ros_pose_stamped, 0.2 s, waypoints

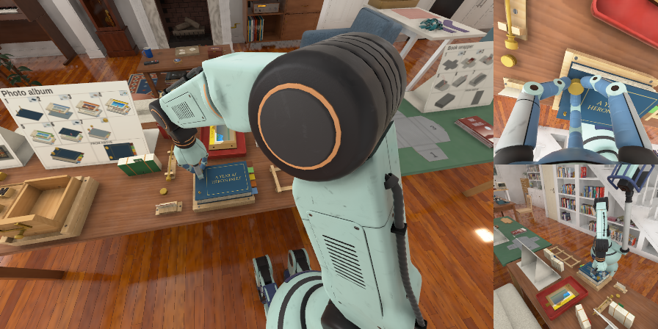R 400 309 919, -1 0 -100, -22 -97 0, 19, tips 0 -17 146, 15 8 146, -15 8 146. Base. Head -10 55. Camera 49 198 1421, 57 -10 -82, -17 -98 0
pose: {position: {x: 0.3997, y: 0.3093, z: 0.9194}, orientation: {x: 0.994, y: -0.112, z: -0.003, w: 0.002}}
gripper: {position: 0.0186}
thumb: {thumb_x: 0.0000, thumb_y: -0.0173, thumb_z: 0.1460}
index: {index_x: 0.0152, index_y: 0.0085, index_z: 0.1463}
middle: {middle_x: -0.0152, middle_y: 0.0083, middle_z: 0.1463}
base: {forward: 0.0000, left: 0.0000, turn_left: 0.000}
head: {pan: -0.175, tilt: 0.959}

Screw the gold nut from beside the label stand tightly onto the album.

pose: {position: {x: 0.4001, y: 0.3088, z: 0.9207}, orientation: {x: 0.994, y: -0.110, z: -0.003, w: 0.002}}
gripper: {position: 0.0201}
thumb: {thumb_x: 0.0000, thumb_y: -0.0194, thumb_z: 0.1460}
index: {index_x: 0.0172, index_y: 0.0095, index_z: 0.1464}
middle: {middle_x: -0.0173, middle_y: 0.0093, middle_z: 0.1464}
base: {forward: -0.0005, left: -0.0001, turn_left: 0.000}
